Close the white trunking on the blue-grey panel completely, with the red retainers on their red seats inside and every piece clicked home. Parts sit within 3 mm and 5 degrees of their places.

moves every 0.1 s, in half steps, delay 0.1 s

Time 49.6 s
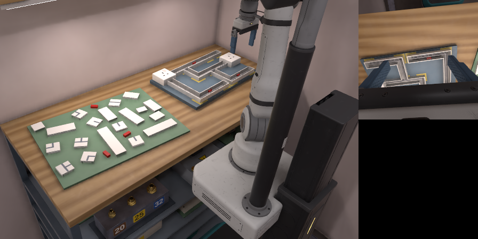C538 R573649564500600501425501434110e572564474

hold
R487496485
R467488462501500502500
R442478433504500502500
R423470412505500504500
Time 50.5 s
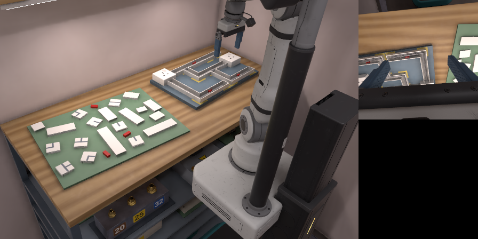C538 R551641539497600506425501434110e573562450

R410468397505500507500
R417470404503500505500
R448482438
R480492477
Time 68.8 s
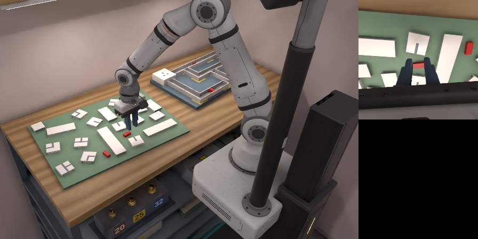C538 R460699488500600501430501428021e524575469

R414506416
R427512429
R443514445
R464512464
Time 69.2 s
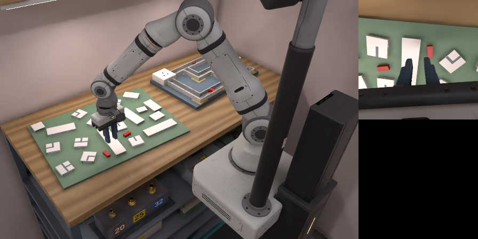C538 R443701471501600501430501428021e514581462

R482506484
hold
hold
hold
R502520499
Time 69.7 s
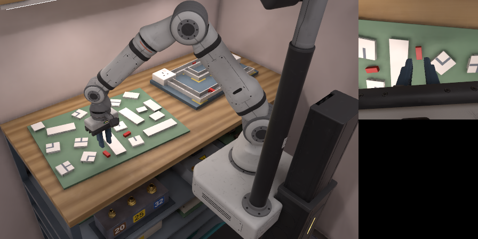C538 R440702468500600501430500428021e510583460

R501540497
R501552497500502500500
R499546498
R502534499
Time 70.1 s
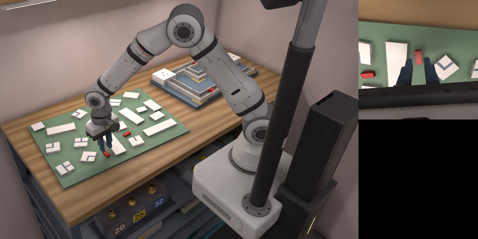C538 R440709468500600500430500428021e507586460

R502522499
R502512499
hold
hold
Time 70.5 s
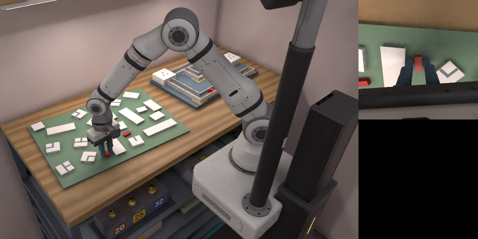C538 R440714468500600500430500429021e504589460

hold
R500498500500500500479
hold
hold
hold
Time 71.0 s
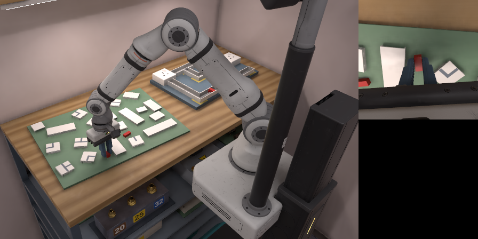C538 R440714468500600500430500429013e504589460

hold
hold
R501484502
R502452503
R521430520
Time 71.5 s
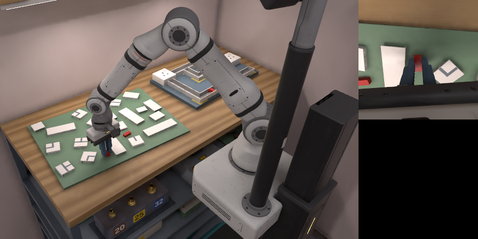C538 R440712468500600500430500429013e505588460

R550426548
R576446576
R588472590
R595492593499500498500
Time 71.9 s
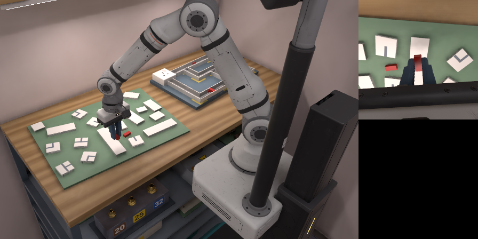C538 R451699479499600500430500429013e517579464

R597498596
R598500598
R597500596
R597500596
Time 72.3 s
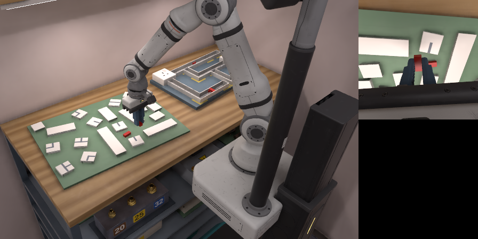C538 R471699498500600499430499429013e528574471

R597500596
R597500596
R595500597
R596500599
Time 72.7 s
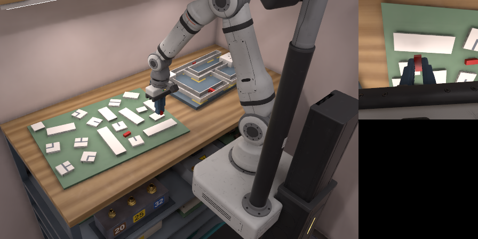C538 R490699517500600499430499429013e538571478

R596500599
R596500599
R595502597
R597502596
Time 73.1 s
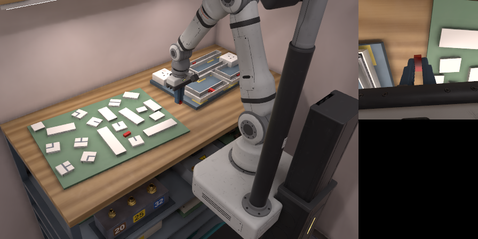C538 R510698537500600500430500429013e546571486

R598502598
R596500599
R596500599500502500500
R596500599
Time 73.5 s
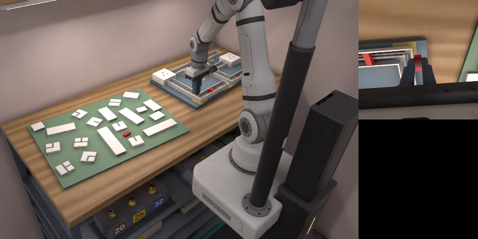C538 R529699556500600500430500429013e553573496

R598502598
R596502599
R596502599
R596500599
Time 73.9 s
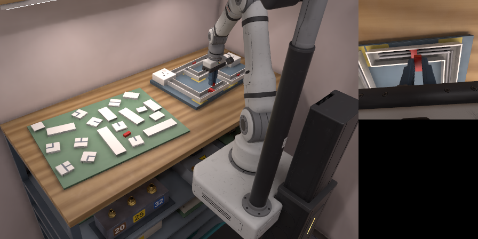C538 R549699576499600499429499429013e561578507

R598500598
R598502598
R596502599
R591504595
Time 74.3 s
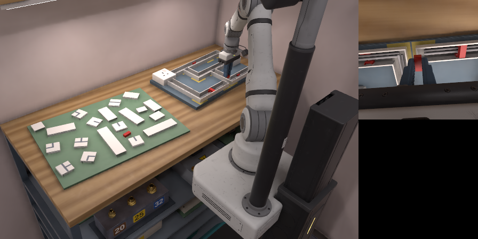C538 R569699596500600499429499429013e569586518

R585508585
R570512571
R553512553
R534510535
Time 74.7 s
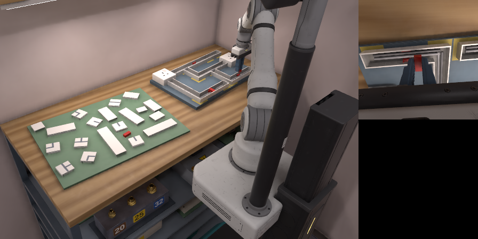C538 R585700612500600499429499429013e577597530

R518506519
R507504507
hold
R500500500
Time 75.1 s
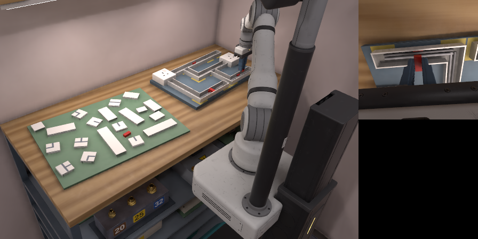C538 R589701615500600500429500429013e580601533

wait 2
R500510500
R502520499
R502526499
R502526499
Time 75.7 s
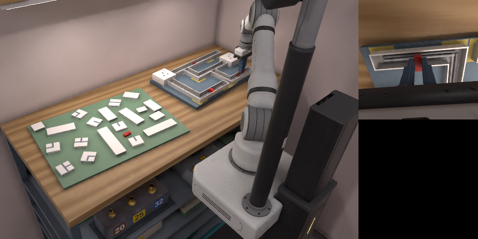C538 R589704615500600500429500429013e580602534

R500524500
R500522500
R500520500
R500520500
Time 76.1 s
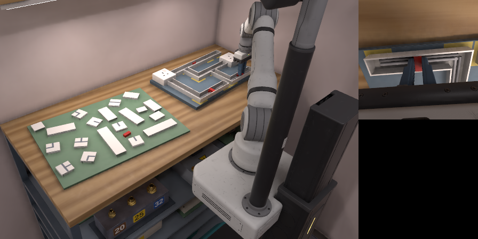C538 R589708615500600500429500429013e580604535

R501516502
R501514502
R501504502
R501496502
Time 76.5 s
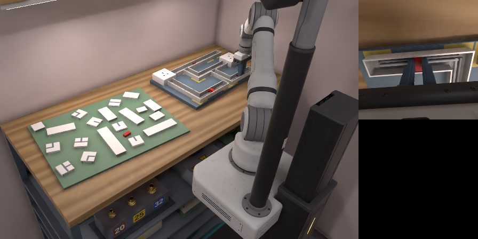C538 R589709615500600500429500429013e580604535

R501494502
hold
R501492502
hold
R501492502501500502540
R501492502501500502540
R501492502500500500540
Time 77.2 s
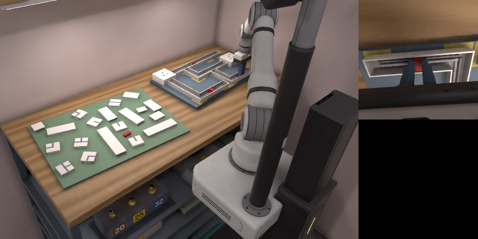C538 R589709615500600500429500429013e580604535

R500494500500500500540
R499502498500500500536
hold
hold
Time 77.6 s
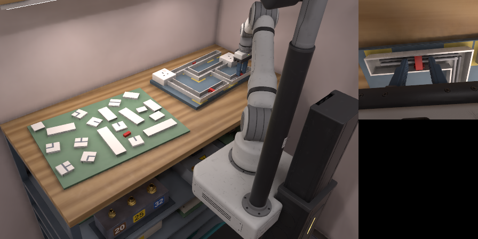C538 R589708615500600500429500429042e580604535

hold
R500494500
R495470496
R481448486500502500500
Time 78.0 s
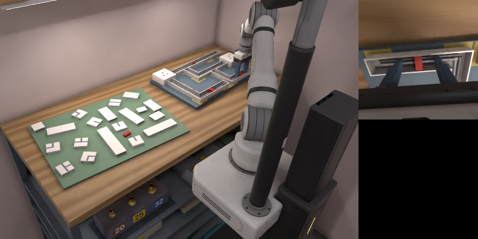C538 R589708615500600500429500429060e580604535

R445450462500504500500
R411472437500506500500
R389490423500506500500
R387496420500506500500
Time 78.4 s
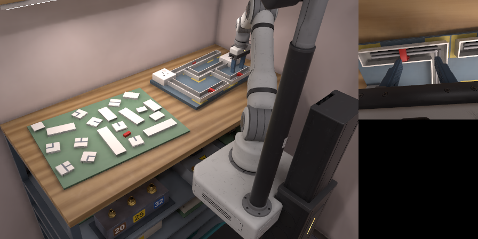C538 R579699608500600500427500431060e575595528

R387498420500508500500
R388500421498508501500
R388500421498508501500
R388500421498508501500
